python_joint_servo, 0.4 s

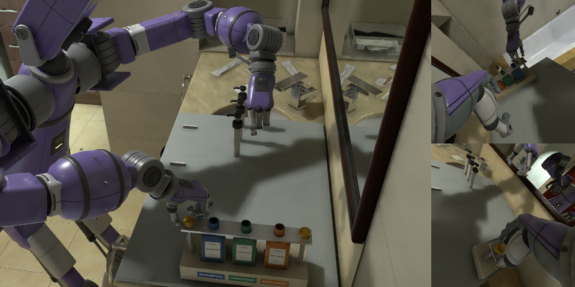R joints 135 47 -115 118 85 -38 16, 469 -64 181, 0 -2 -100, 53 85 -2, 34, tips 15 22 124, 24 71 126, 6 71 126, -10 40 66. L joints 129 60 -92 95 118 -67 -38, 519 204 277, 0 0 -100, -35 94 1, 32, tips 16 -15 109, 16 -79 109, 6 -44 74, -10 -40 66. Torso joints 415. Base. Camera 826 -669 921, -34 72 -60, 90 43 0
right.servo_j([2.358, 0.816, -2.016, 2.059, 1.476, -0.671, 0.278])
right.gripper.move(0.034)
right.move_thumb(0.015, 0.022, 0.124)
right.move_index(0.024, 0.071, 0.126)
right.move_middle(0.006, 0.071, 0.126)
right.move_ring(-0.010, 0.040, 0.066)
left.servo_j([2.251, 1.041, -1.612, 1.650, 2.062, -1.174, -0.656])
left.gripper.move(0.032)
left.move_thumb(0.016, -0.015, 0.109)
left.move_index(0.016, -0.079, 0.109)
left.move_middle(0.006, -0.044, 0.074)
left.move_ring(-0.010, -0.040, 0.066)
torso.move(0.415)
base.move(0.000, 0.000, 0.000)

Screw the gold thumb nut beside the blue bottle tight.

right.servo_j([2.089, 0.759, -1.665, 1.748, 2.048, -1.039, -0.849])
right.gripper.move(0.035)
right.move_index(0.024, 0.072, 0.126)
left.servo_j([2.266, 1.042, -1.605, 1.650, 2.064, -1.185, -0.651])
left.move_index(0.015, -0.079, 0.109)
left.move_ring(-0.010, -0.040, 0.065)
torso.move(0.410)
